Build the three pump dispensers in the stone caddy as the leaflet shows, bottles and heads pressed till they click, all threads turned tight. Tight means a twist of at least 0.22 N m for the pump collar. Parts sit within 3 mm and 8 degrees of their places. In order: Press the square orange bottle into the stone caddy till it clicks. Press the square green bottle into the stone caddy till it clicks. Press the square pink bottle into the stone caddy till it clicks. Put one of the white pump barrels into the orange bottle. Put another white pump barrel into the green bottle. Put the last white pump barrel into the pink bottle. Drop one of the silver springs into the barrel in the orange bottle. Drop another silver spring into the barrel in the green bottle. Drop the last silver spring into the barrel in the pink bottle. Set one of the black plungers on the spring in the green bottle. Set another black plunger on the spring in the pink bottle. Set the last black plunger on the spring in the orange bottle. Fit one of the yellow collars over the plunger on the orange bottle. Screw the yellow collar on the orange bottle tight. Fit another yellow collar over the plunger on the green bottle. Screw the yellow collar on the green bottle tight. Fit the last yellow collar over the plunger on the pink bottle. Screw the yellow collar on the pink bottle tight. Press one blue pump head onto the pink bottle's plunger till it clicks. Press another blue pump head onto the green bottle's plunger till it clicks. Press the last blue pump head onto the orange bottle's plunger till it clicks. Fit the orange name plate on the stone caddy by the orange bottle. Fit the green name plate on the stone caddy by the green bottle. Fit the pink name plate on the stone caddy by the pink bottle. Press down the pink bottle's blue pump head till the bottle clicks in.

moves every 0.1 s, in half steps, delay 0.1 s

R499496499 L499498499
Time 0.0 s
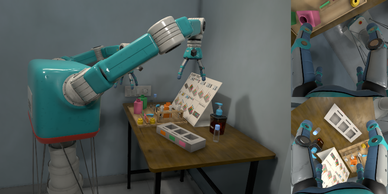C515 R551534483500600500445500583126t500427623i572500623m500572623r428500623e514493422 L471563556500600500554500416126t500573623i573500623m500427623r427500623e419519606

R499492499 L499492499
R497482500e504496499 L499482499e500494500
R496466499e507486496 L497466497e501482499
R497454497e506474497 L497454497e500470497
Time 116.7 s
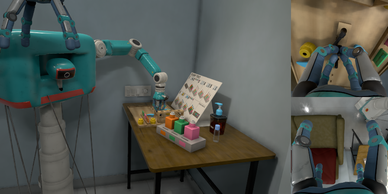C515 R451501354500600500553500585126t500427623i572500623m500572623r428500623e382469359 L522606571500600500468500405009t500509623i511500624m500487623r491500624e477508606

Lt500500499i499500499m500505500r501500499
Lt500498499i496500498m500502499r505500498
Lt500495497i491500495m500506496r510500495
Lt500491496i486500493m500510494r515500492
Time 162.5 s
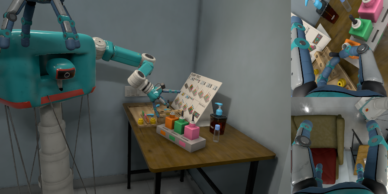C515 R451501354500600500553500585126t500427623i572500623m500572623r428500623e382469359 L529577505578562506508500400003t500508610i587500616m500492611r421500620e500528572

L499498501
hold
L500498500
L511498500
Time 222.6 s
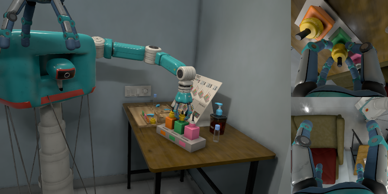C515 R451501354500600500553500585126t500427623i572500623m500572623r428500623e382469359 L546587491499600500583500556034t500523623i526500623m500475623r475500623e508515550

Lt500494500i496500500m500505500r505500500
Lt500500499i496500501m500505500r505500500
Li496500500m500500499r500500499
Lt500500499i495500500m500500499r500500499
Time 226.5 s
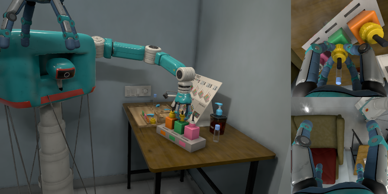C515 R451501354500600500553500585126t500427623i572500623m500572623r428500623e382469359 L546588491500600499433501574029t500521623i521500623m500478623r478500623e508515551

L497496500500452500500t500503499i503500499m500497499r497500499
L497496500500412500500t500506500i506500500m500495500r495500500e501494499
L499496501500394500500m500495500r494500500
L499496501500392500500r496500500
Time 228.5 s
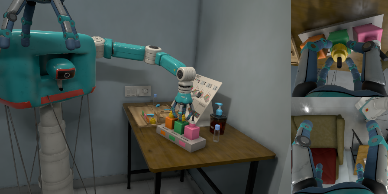C515 R451501354500600500553500585126t500427623i572500623m500572623r428500623e382469359 L546588491499600501598501480043t500529623i529500623m500472623r471500623e508515550

L500496500500390500500
L499496501500398500500
L499498501500438500500
L499498501500478500500
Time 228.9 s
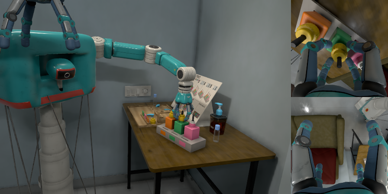C515 R451501354500600500553500585126t500427623i572500623m500572623r428500623e382469359 L546587491499600500585501553043t500529623i529500623m500472623r471500623e508514550

hold
hold
Lt500497500i496500500m500504500r503500500
Lt500496500i495500500r504500500
Lt500496500i495500500m500504500r504500500
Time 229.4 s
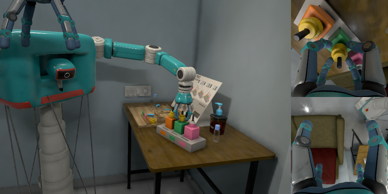C515 R451501354500600500553500585126t500427623i572500623m500572623r428500623e382469359 L546588491499600500582501557040t500527623i527500623m500473623r472500623e508515550

Lt500496500i495500500m500504500r504500500
Lt500496500i495500500m500504500r504500500
Lt500496500i495500500m500504500r504500500
Lt500500501i499500500m500505500r504500500
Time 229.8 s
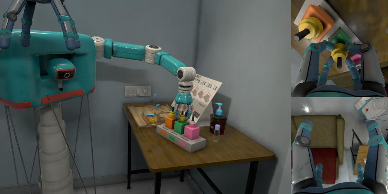C515 R451501354500600500553500585126t500427623i572500623m500572623r428500623e382469359 L546588491499600500582501557032t500523623i522500623m500477623r477500623e508515550

Lt500501500m500499500r502500500
Lt500489496i484500493m500514494r514500494
Lt500479489i471500483m500527484r526500485
L499498501i471500483m500527484r526500485
L499504501500502500500
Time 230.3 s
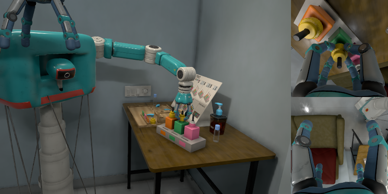C515 R451501354500600500553500585126t500427623i572500623m500572623r428500623e382469359 L546588491499600500582501557027t500520623i520500623m500480622r479500622e508515550

L499512501500514500500
L499512501500550500500t500481489i471500482m500528483r527500484
L499512501500588500500t500478487i468500479m500531480r530500481
L499512501500606500500t500476485i465500476m500533477r532500478
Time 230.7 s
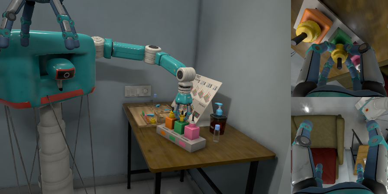C515 R450501354500600500553500585126t500427623i572500623m500572623r428500623e382469359 L546588491500600500594500533027t500520622i520500622m500480622r480500622e508515550

L499512501500610500500t500475485i464500475m500535476r534500477
L499512501501610501500
L499510501500610500500
L499510501500612500500
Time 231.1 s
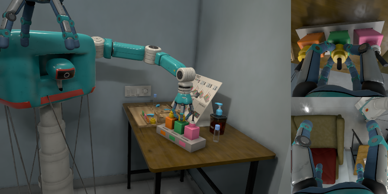C515 R451501354500600500553500585126t500427623i572500623m500572623r428500623e382469359 L546588491500600501589500453026t500520622i520500622m500480622r480500622e508515550

L499510501500610500500
L499512501500612500500
L499512501500612500500
L499510501500610500500
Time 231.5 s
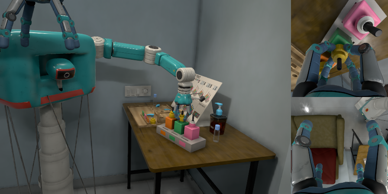C515 R450501354500600500553500585126t500427623i572500623m500572623r428500623e382469359 L546588491501600500526500403026t500520622i520500622m500480622r480500622e508515550

L499510501500610500500
L499512501500610500500
L499510501500612500500e501500496
L499510501501610501500
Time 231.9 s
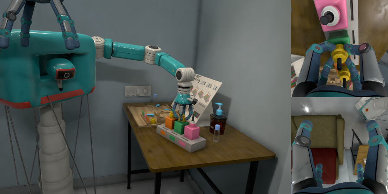C515 R451501354500600500553500585126t500427623i572500623m500572623r428500623e382469359 L546589491502600500446500416026t500520622i520500622m500480622r480500622e508515550

L499512501501610501500
L499510501500610500500
L499510501500610500500
L499512501500610500500
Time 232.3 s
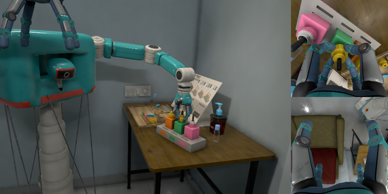C515 R451501354500600500553500585126t500427623i572500623m500572623r428500623e382469359 L546589491501600499402501483026t500520622i520500622m500480622r480500622e508515550

L499510501501612501500
L499510501501610501500
L499512501500602500500
L499510501500566500500
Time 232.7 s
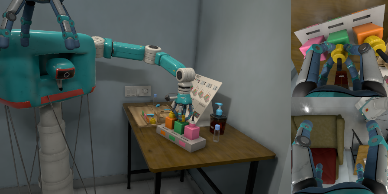C515 R451501354500600500553500585126t500427623i572500623m500572623r428500623e382469359 L546589491500600499420501560026t500520622i520500622m500480622r480500622e508515550

hold
hold
hold
L499506501t500481489i472500483m501528483r527500484
L499500501t500493497i489500496m500510496r510500496
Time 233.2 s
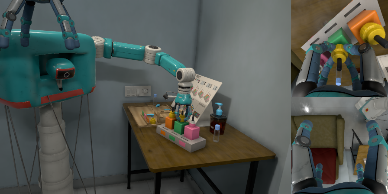C515 R451501354500600500553500585126t500427623i572500623m500572623r428500623e382469359 L546589491500600499433501574026t500520622i520500622m500480622r480500622e508515550

L499496501500498500500t500501500i501500500m500499500r499500500
L499494501500490500500t500502500i502500500m500498500r498500500
L499496501500452500500t500503500i502500500m500498500r498500500
L499496501500412500500t500503500i503500500m500497500r497500500
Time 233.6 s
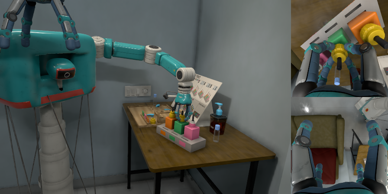C515 R451501354500600500553500585126t500427623i572500623m500572623r428500623e382469359 L546588491500600499422501562033t500523622i523500623m500477623r477500622e508515551

L499496501500398500500t500505500i506500500m500495500r495500500
L499496501500394500500r496500501
L499496501500392500500r497500501
L499498501500392500500t500501501e500494500
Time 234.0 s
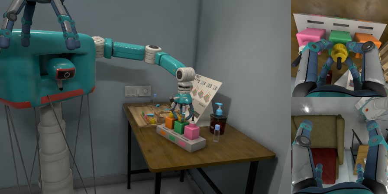C515 R451501354500600500553500585126t500427623i572500623m500572623r428500623e382469359 L546588491501600499401501487042t500528622i528500623m500473623r473500623e508515551

L499498501500392500500r499500500
L500496500500392500500r499500500
L497496500500392500500m500499501
L497498500500392500500
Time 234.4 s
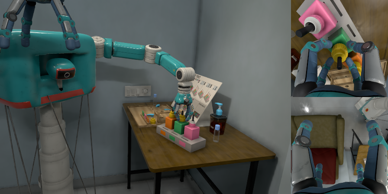C515 R451501354500600500553500585126t500427623i572500623m500572623r428500623e382469359 L546588491501600500442501419043t500528623i529500623m500472623r472500623e508514550

L499498501500392500500
L499498501500392500500t500501500
L499496501500392500500
L500496500500392500500
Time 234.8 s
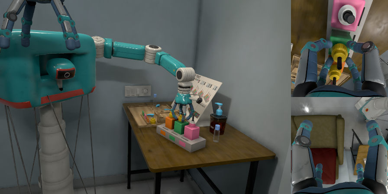C515 R451501354500600500553500585126t500427623i572500623m500572623r428500623e382469359 L546588491501600501519500402044t500529623i529500623m500471624r472500623e508514550

L499498499500390500500
L497498500500390500500
L499498501501394499500
L499496501501392501500
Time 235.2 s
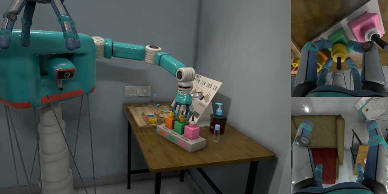C515 R451501354500600500553500585126t500427623i572500623m500572623r428500623e382469359 L546588491500600501585500448044t500529623i529500623m500471624r472500623e508515550

L499496501500392500500
L499498501500392500500
L499498501500392500500
L497496500500394500500
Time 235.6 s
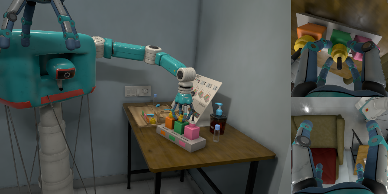C515 R451501354500600500553500585126t500427623i572500623m500572623r428500623e382469359 L546588491499600501596500528044t500529623i529500623m500471624r472500623e508515550

L497496500500394500500
L499496501500398500500
L499498501500436500500
hold
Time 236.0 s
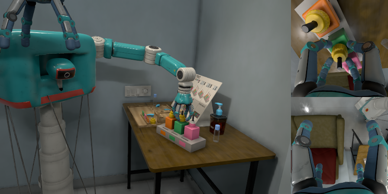C515 R451501354500600500553500585126t500427623i572500623m500572623r428500623e382469359 L546588491499600500558500581044t500529623i529500623m500471624r472500623e508515550

hold
L500496500
L500496500500500500500
hold
Lt500495500i496500500m500505500r504500500
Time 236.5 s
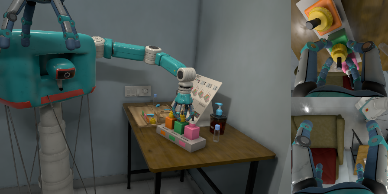C515 R451501354500600500553500585126t500427623i572500623m500572623r428500623e382469359 L546588491499600500557500582044t500529623i529500623m500471624r472500623e508515550

Lt500494500i495500500m500506500r505500500
Lt500494500i495500500m500506500r505500500
Lt500494500i495500500m500506500r505500500
Lt500494500i495500500m500506500r505500500
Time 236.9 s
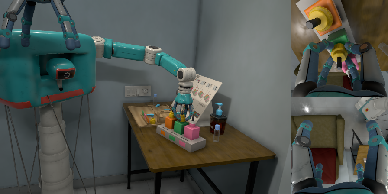C515 R451501354500600500553500585126t500427623i572500623m500572623r428500623e382469359 L546588491499600500557500582032t500522624i524500623m500477624r477500623e508515550

Lt500499499i495500500m500506499r505500500
Lt500497499i499500500m500503499r501500500
Lt500487494i484500492m500518491r516500492
Lt500477488i471500482m500531481r529500482
Lt500471481i463500473m500538471r536500473
L499498501t500472482i465500475m500537472r535500475
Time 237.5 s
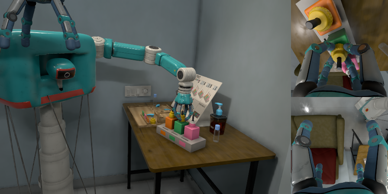C515 R451501354500600500553500585126t500427623i572500623m500572623r428500623e382469359 L546588491499600500557500582027t500520623i521500622m500480623r480500622e508516550

L499504501500504500500
L497510500500514500500t500473483m500537473
L497512500500550500500e501500493
L499512501500588500500
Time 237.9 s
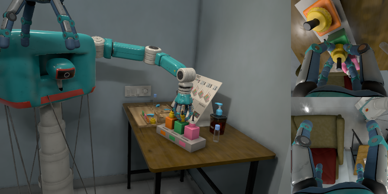C515 R451501354500600500553500585126t500427623i572500623m500572623r428500623e382469359 L546589491500600500565500576026t500520623i520500622m500480623r480500622e508515549

L499512501500604500500
L499512501501608501500
L499512501501608501500
L499512501500608500500
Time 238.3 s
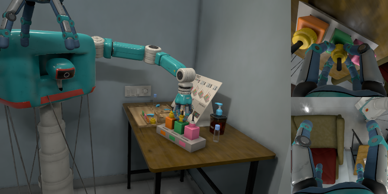C515 R451501354500600500553500585126t500427623i572500623m500572623r428500623e382469359 L546589491500600501600500510026t500519623i520500622m500480623r481500622e508515549

L499512501500610500500
L499512501500610500500
L499512501500608500500
L499512501500608500500
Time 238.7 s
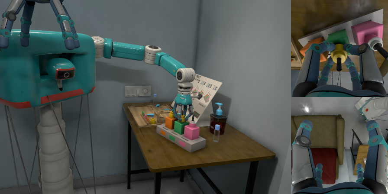C515 R450501354500600500553500585126t500427623i572500623m500572623r428500623e382469359 L546589491501600501575500434026t500519623i520500622m500480623r481500622e508515549

L499512501501608501500
L499512501501610501500
L499512501500610500500
L499512501500608500500
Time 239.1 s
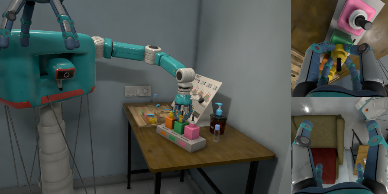C515 R451501354500600500553500585126t500427623i572500623m500572623r428500623e382469359 L546589491501600501504501400026t500519623i520500622m500480623r480500622e508515550

L499512501500608500500
L499512501500608500500
L499512501500610500500
L499512501501610501500
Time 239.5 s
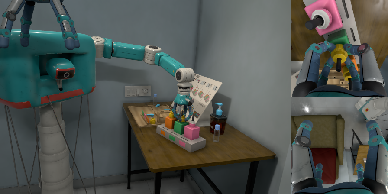C515 R451501354500600500553500585126t500427623i572500623m500572623r428500623e382469359 L546589491502600499430501428026t500519623i520500622m500480623r480500622e508515551

L499512501501608501500
L499512501500606500500e501500496
L499512501500592500500
L499510501501574501500
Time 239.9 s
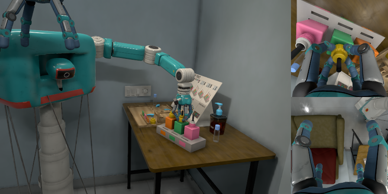C515 R451501354500600500552500585126t500427623i572500623m500572623r428500623e382469359 L546589491501600499400501499026t500519623i520500622m500480623r480500622e508514550

L499512501501558501500
L499512501500548500500
L499510501500536500500
L499512501501528501500
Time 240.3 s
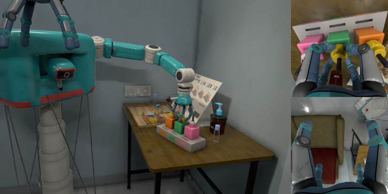C515 R450501354500600500553500585126t500427623i572500623m500572623r428500623e382469359 L546589491501600499408501538026t500520623i520500622m500480623r480500622e508515550

L497512500501518501500
hold
hold
L497506500t500479489i472500484m500530482r528500484
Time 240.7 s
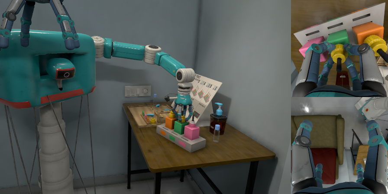C515 R451501354500600500553500585126t500427623i572500623m500572623r428500623e382469359 L546589491500600499411501546026t500520623i520500622m500480623r480500622e508515550

L497500500t500492497i490500496m500511496r510500496
L497498500t500501500i501500500m500499500r499500500
L497494500t500502500i502500500m500498500r499500500
L497476500t500503500i503500500m500497500r498500500
L499456501t500503499i503500499m500497499r497500499
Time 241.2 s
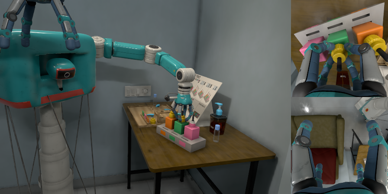C515 R451501354500600500553500585126t500427623i572500623m500572623r428500623e382469359 L546588491500600500412500547032t500522623i523500623m500477624r477500623e508514550

L499448501t500507499i506500500m500493499r493500499
L497454503t500506500m500494500r494500500
L499472501i504500501
Lr498500501
